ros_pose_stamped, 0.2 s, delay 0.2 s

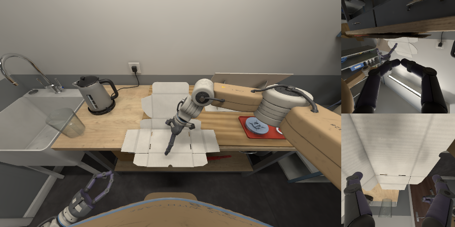R 390 24 85, -1 42 -91, -100 -1 0, 126, tips 0 -87 138, 0 86 139. L 216 253 59, 78 -63 0, 63 78 0, 0, tips 0 14 143, 0 -2 143. Base. Head 0 48. Camera 93 3 594, 67 0 -75, 0 -100 0
right_pose: {position: {x: 0.3896, y: 0.0236, z: 0.0849}, orientation: {x: -0.695, y: 0.686, z: 0.152, w: 0.149}}
right_gripper: {position: 0.1261}
right_thumb: {thumb_x: 0.0000, thumb_y: -0.0868, thumb_z: 0.1385}
right_index: {index_x: 0.0000, index_y: 0.0859, index_z: 0.1389}
left_pose: {position: {x: 0.2164, y: 0.2528, z: 0.0593}, orientation: {x: 0.236, y: 0.668, z: -0.234, w: 0.666}}
left_gripper: {position: 0.0000}
left_thumb: {thumb_x: 0.0000, thumb_y: 0.0140, thumb_z: 0.1428}
left_index: {index_x: 0.0000, index_y: -0.0022, index_z: 0.1430}
base: {forward: 0.0000, left: 0.0000, turn_left: 0.000}
head: {pan: 0.002, tilt: 0.839}

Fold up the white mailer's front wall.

right_pose: {position: {x: 0.3895, y: 0.0237, z: 0.0849}, orientation: {x: -0.695, y: 0.686, z: 0.152, w: 0.149}}
right_thumb: {thumb_x: 0.0000, thumb_y: -0.0876, thumb_z: 0.1380}
right_index: {index_x: 0.0000, index_y: 0.0860, index_z: 0.1388}
left_pose: {position: {x: 0.2164, y: 0.2529, z: 0.0593}, orientation: {x: 0.236, y: 0.668, z: -0.234, w: 0.666}}
left_gripper: {position: 0.0039}
left_thumb: {thumb_x: 0.0000, thumb_y: 0.0184, thumb_z: 0.1449}
left_index: {index_x: 0.0000, index_y: -0.0077, index_z: 0.1455}
base: {forward: 0.0000, left: -0.0002, turn_left: 0.000}
head: {pan: 0.003, tilt: 0.837}
